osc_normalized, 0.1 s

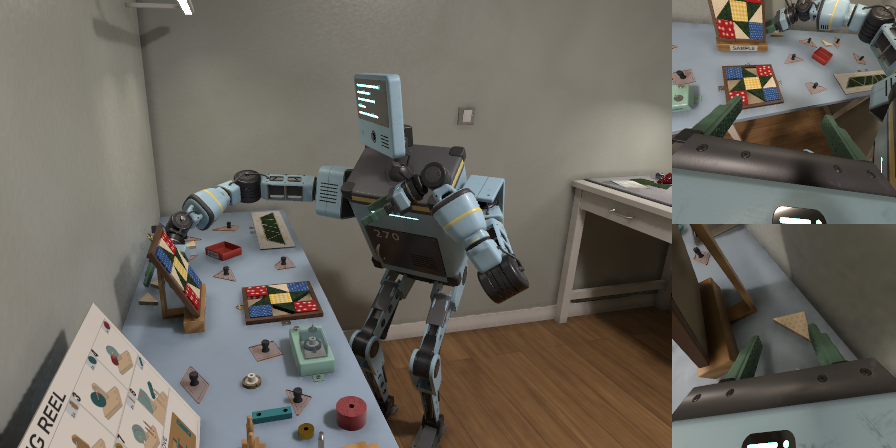R 714 -489 42, 74 37 -56, 44 -90 -1, 65. L 392 18 249, 27 -80 -54, -94 -34 3, 110. Base. Camera 1530 599 637, -81 -49 -31, -52 85 0

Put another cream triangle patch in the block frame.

[0.000, 0.000, 0.000, 0.000, 0.000, 0.000, -0.18, 0.000, 0.000, 0.000, 0.000, 0.000, 0.000, -1.00, 0.000, 0.000, 0.000]
